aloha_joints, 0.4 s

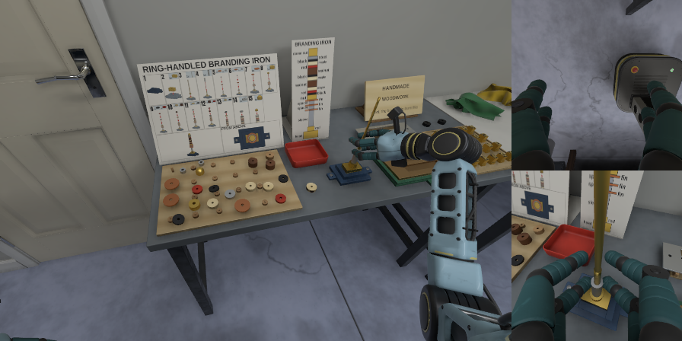R joints 14 24 27 103 53 -78 55, 572 -405 896, 80 29 -53, 35 -94 2, 18, tips 19 -17 131, 19 17 131, -19 14 133, -19 -13 132. L joints 85 114 -105 143 -105 76 -59, 251 369 789, 0 0 -100, 0 -100 0, 112, tips 19 66 131, 19 -66 131, -19 -66 131, -19 66 131. Torso joints 600. Base. Head -12 45. Camera 131 -17 1303, 69 -15 -71, -21 -98 0
[1.477, 1.986, -1.838, 2.503, -1.835, 1.332, -1.027, 1.00, 0.019, 0.066, 0.131, 0.019, -0.066, 0.131, -0.019, -0.066, 0.131, -0.019, 0.066, 0.131, 0.252, 0.422, 0.468, 1.791, 0.929, -1.370, 0.956, 0.16, 0.019, -0.017, 0.131, 0.019, 0.017, 0.131, -0.019, 0.014, 0.133, -0.019, -0.013, 0.132, 0.600, 0.000, 0.000, 0.000, -0.208, 0.784]

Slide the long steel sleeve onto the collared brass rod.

[1.477, 1.983, -1.838, 2.501, -1.835, 1.332, -1.026, 1.00, 0.019, 0.066, 0.131, 0.019, -0.066, 0.131, -0.019, -0.066, 0.131, -0.019, 0.066, 0.131, 0.249, 0.419, 0.466, 1.788, 0.927, -1.365, 0.953, 0.16, 0.019, -0.017, 0.131, 0.019, 0.017, 0.131, -0.019, 0.014, 0.133, -0.019, -0.013, 0.132, 0.600, 0.000, 0.000, 0.000, -0.207, 0.784]
